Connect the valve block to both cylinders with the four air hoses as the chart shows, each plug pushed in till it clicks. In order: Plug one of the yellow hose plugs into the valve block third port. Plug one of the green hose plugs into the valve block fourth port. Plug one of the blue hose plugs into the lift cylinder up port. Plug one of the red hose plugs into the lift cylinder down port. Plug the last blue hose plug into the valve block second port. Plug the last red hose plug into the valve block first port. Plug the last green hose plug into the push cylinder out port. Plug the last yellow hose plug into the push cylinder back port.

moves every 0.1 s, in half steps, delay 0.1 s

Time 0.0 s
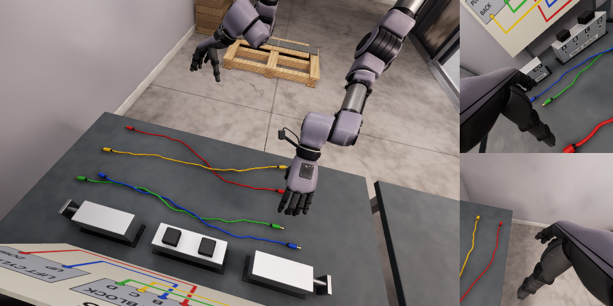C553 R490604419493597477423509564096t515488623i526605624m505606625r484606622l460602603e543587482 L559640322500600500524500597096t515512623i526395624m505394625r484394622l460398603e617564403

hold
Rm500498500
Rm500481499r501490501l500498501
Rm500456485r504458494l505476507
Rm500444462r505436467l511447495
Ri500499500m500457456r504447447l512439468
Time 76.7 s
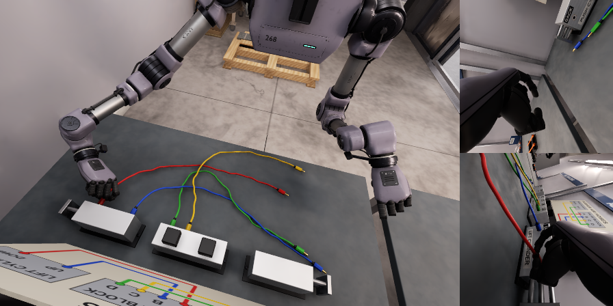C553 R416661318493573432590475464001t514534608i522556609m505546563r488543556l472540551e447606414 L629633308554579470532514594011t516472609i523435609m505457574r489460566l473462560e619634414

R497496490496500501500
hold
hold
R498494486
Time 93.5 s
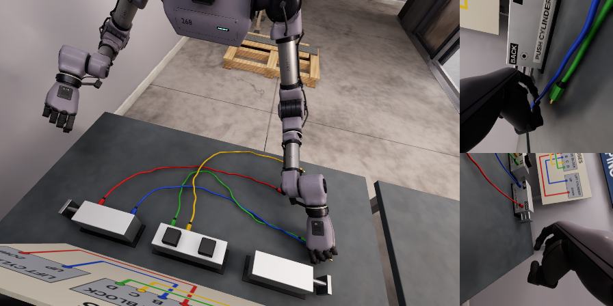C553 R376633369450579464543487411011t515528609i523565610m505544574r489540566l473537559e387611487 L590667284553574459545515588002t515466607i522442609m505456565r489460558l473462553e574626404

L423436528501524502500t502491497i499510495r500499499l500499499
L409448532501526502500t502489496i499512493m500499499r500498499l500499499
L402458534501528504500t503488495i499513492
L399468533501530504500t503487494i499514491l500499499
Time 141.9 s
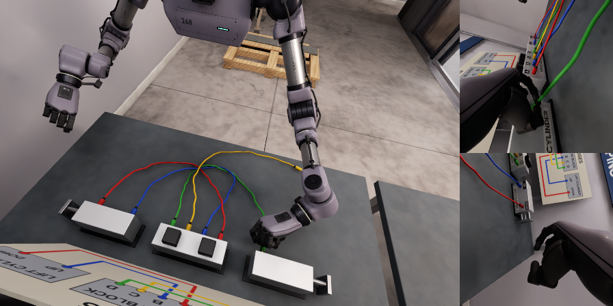C553 R376633369450579464543487411011t515528609i523565610m505544574r489540566l473537559e387611487 L541661287475576440596525490002t516467608i522443609m505455562r488457556l472459551e578618390

Lt503483492i499516488
Lt503481491i499518487
Lt503479489i498519485
hold
Lt504478488i499521484
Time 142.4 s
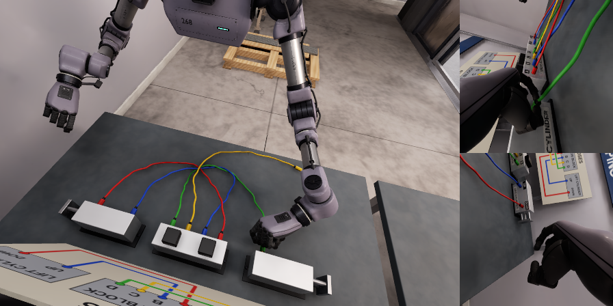C553 R376633369450579464543487411011t515528609i523565610m505544574r489540566l473537559e387611487 L541661287475576440596525490002t515466608i522444609m505455562r488457556l472459551e578618390

L498496494494500502500t504477487i498522483
L498498492490498503500
L500498492488498503500
L499496490488498503500
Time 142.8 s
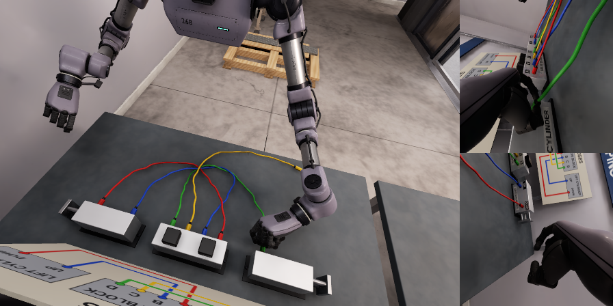C553 R376633369450579464543487411011t515528609i523565610m505544574r489540566l473537559e387611487 L541661286474573436596525490002t515466608i522444609m505455562r488457556l472459551e579619391

L498494486
L495496483
L495494483
L496492478
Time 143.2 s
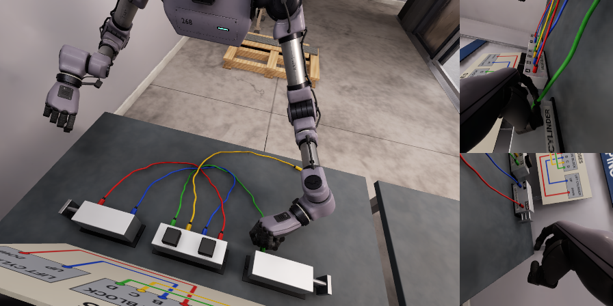C553 R376633369450579464543487411011t515528609i523565610m505544574r489540566l473537559e387611487 L541661285474571434596526490002t515466608i522444609m505455562r488457556l472459551e578619391

L495492474
L494492473
L494492471
L493492469
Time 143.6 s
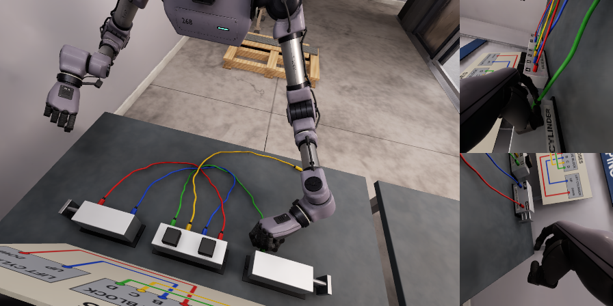C553 R376633370450579464543487411011t515528609i523565610m505544574r489540566l473537559e387611487 L541661284474571434596526490002t515466608i522443609m505455562r488457556l472459551e577618389

hold
Lt504476487i498522485
hold
hold
L498496484
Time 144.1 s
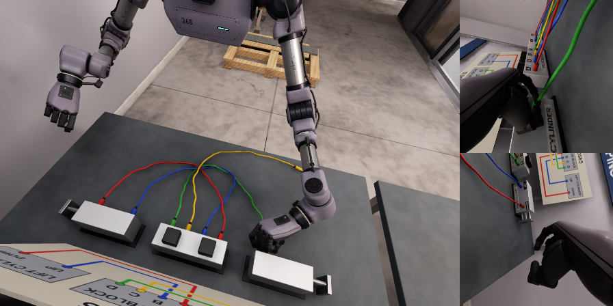C553 R376633370450579464543487411011t515528609i523565610m505544574r489540566l473537559e387611487 L541661283474571435596526490002t515467608i522443609m505455562r488457556l472459551e576618388

L498498494
L501502502
L502504508
L502504508
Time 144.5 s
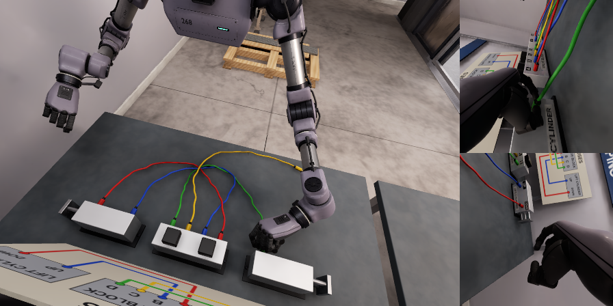C553 R376633369450579464543486411011t515528609i523565610m505544574r489540566l473537559e387611487 L541661284474570434596526490002t515466608i522444610m505455562r488457556l472459551e577618390

Lt505478487i499520484
Li499521483
Lt506477486i498522482
Lt505482490i499517487
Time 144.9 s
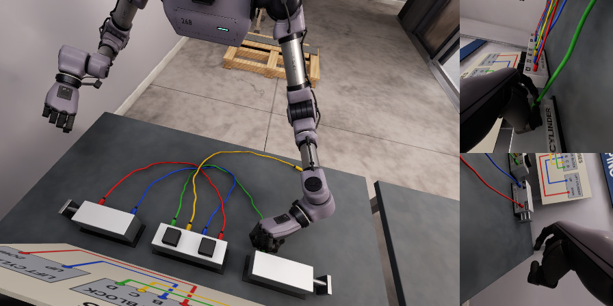C553 R376633369450579464543486411011t515528609i523565610m505544574r489540566l473537559e387611487 L541661284474570434596526490001t513466608i522444611m505455562r488457556l472459551e578619391

L501502504t502493497i500507496
L501502502t500501500i500499500
L501502502499500498500
Lt500502500i500499500
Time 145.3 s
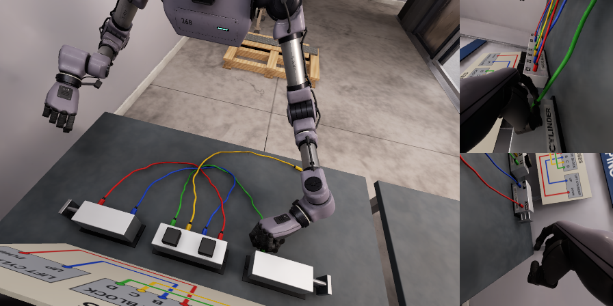C553 R376633369450579464543487411011t515528609i523565610m505544574r489540566l473537559e387611487 L541661284474570434596526490003t513466608i522443611m505455562r488457556l472459551e578618390

Li500499500
Lt500503500i500497500
Lt501507501i501492499m500501503r500501503l500501502
Lt502506500m500501506r500503506l500501504
Lt502503500i501496499m500499507r500503506l500501504
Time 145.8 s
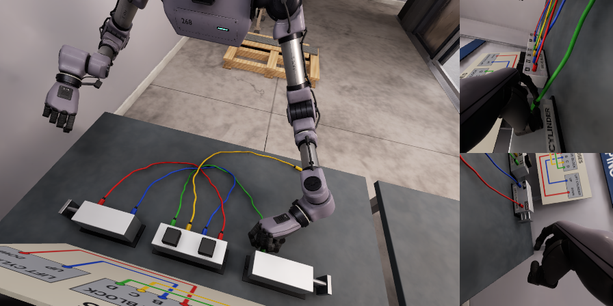C553 R376633369450579464543487411011t515528609i523565610m505544574r489540566l473537559e387611487 L541661284474570434596525490010t513472609i522437610m505456563r488457557l472460552e578619391

L500496500t501499500m500500506r500502507l500501505
L503480510t501499500m500500506l500501504
L510462522l500501504
L525448545500494500500m500500503r500500502l500501503
